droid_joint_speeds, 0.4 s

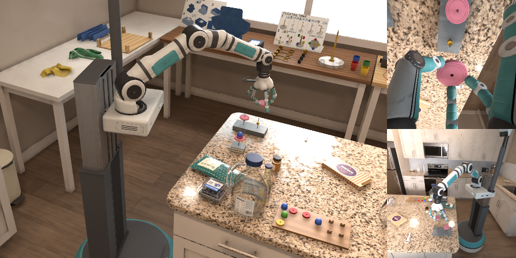R joints -33 52 63 -1 59 3, 660 390 200, 10 5 -99, 85 51 11, 47, tips 0 -31 146, 104 -34 137, 19 26 146, -18 26 146, -104 -34 136. Torso joints 845. Base. Camera 573 -1581 1204, -12 84 -52, 99 16 4

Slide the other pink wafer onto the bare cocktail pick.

[-0.04, 0.28, -0.32, 0.03, 0.27, 0.06, 0.73, 0.000, 0.000, 0.000, 0.000, 0.000, 0.000, -0.003, -0.001, 0.001, 0.002, -0.001, 0.000, 0.000, 0.000, 0.000, 0.000, 0.000, 0.000, 0.000]
